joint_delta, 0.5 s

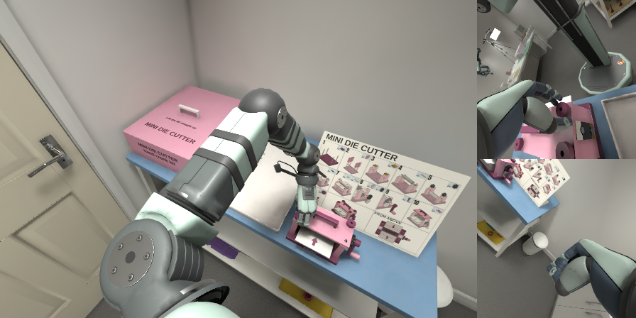R joints 148 23 -52 120 -48 -7 -61, 393 -413 243, -1 0 -100, 94 35 -1, 0, tips 18 37 68, 15 38 104, 5 37 62, -9 34 56. L joints 110 23 4 76 -23 -60 -126, 470 246 124, 1 -1 -100, 58 82 0, 34, tips 12 -16 104, 20 -63 105, 5 -63 105, -9 -34 55. Torso joints 841. Base. Head 54 46. Camera 103 64 756, 40 57 -72, 81 -58 0

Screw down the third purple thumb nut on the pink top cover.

R498500502499501501501500t501500500i499501500m500500500r500500500 L600690556761634937814501t500500500i500500500m500500500r500500500 B500500500 E500500
